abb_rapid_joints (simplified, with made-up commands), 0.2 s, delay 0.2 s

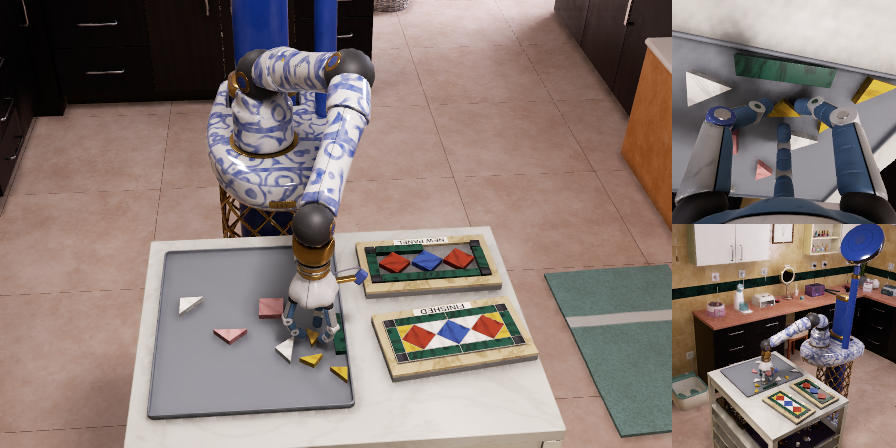R joints -39 63 -50 81 52 61 -3, 601 88 851, 0 0 -100, 95 -33 0, 28, tips 0 -22 147, 19 11 147, -19 11 146. Torso joints 548. Base. Camera 1767 33 2001, -79 6 -61, 7 100 1
MoveAbsJ [-38.6,62.9,-50.3,81.0,51.6,60.8,-2.9], v10, fine, tool0;
g_MoveTo 28.4;
Set_thumb [0.0,-22.4,146.8];
Set_index [19.1,11.2,146.5];
Set_middle [-19.2,10.9,146.4];
Set_torso [548.0];
Set_base [0.0,0.0,0.0];

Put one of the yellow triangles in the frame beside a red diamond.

MoveAbsJ [-38.3,63.6,-49.5,81.2,52.1,59.6,-3.2], v20, fine, tool0;
g_MoveTo 28.9;
Set_thumb [0.0,-22.0,146.3];
Set_index [19.1,11.1,146.4];
Set_middle [-18.7,10.7,146.5];
Set_base [0.0,0.1,0.0];
